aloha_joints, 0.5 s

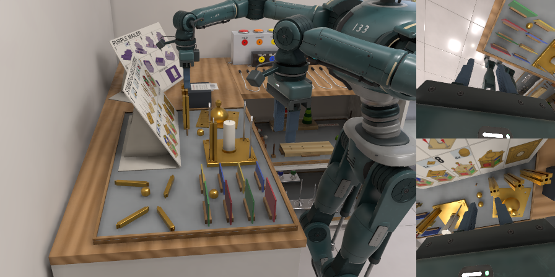R joints 99 36 -102 72 -81 86 -146, 567 -245 200, 0 0 -100, 0 -100 0, 38. L joints 114 72 -98 116 -77 100 -125, 381 324 284, 0 0 -100, 18 -98 0, 47. Torso joints 486. Base. Camera 613 1070 665, -8 -88 -46, -100 9 -1
[1.985, 1.249, -1.707, 2.018, -1.343, 1.746, -2.178, 0.43, 1.724, 0.636, -1.779, 1.251, -1.414, 1.500, -2.544, 0.34, 0.486, 0.000, 0.000, 0.000]

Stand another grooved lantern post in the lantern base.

[1.985, 1.249, -1.708, 2.018, -1.343, 1.746, -2.178, 0.43, 1.677, 0.658, -1.788, 1.199, -1.437, 1.462, -2.616, 0.34, 0.486, 0.000, 0.000, 0.000]
